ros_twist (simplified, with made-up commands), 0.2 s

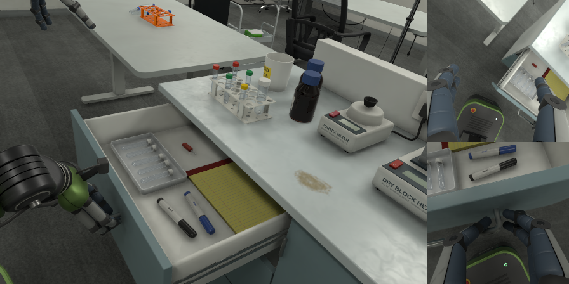R 395 -212 63, 52 -19 -84, -34 -94 0, 19, tips 0 -20 146, 12 17 147, -12 16 147. L 544 211 319, 45 1 -89, 38 -91 18, 126, tips 0 75 145, 12 -74 147, -12 -74 147. Camera 159 -677 590, 62 56 -55, 71 -70 10

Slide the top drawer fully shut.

right_twist: {linear: {x: 0.006, y: 0.001, z: 0.003}, angular: {x: 0.00, y: 0.00, z: 0.00}}
right_gripper: {position: 0.009}
right_thumb: {thumb_x: 0.000, thumb_y: 0.022, thumb_z: -0.001}
right_index: {index_x: 0.000, index_y: -0.012, index_z: 0.000}
right_middle: {middle_x: 0.000, middle_y: -0.018, middle_z: 0.002}
left_twist: {linear: {x: 0.000, y: 0.000, z: 0.000}, angular: {x: 0.00, y: 0.00, z: 0.00}}
left_gripper: {position: 0.126}
left_thumb: {thumb_x: 0.000, thumb_y: 0.000, thumb_z: 0.000}
left_index: {index_x: 0.000, index_y: 0.000, index_z: 0.000}
left_middle: {middle_x: 0.000, middle_y: 0.000, middle_z: 0.000}
